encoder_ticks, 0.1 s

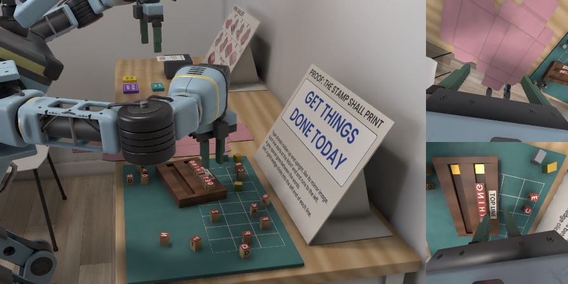R joints 127 52 -92 101 -87 90 129, 530 -281 74, 1 1 -100, 98 17 1, 30. L joints 136 26 -71 86 102 -115 65, 519 137 273, 0 0 -100, 0 -100 0, 110. Torso joints 326. Base. Camera 74 -1271 620, 38 83 -41, 91 -42 1
3488,2640,1005,3202,1054,3077,3519,30,3600,2346,1240,3032,3210,735,2789,110,326,0,0,2048

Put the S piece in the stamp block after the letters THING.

3484,2665,997,3094,1052,3073,3256,30,3594,2348,1238,3035,3208,739,2788,110,330,0,0,2048
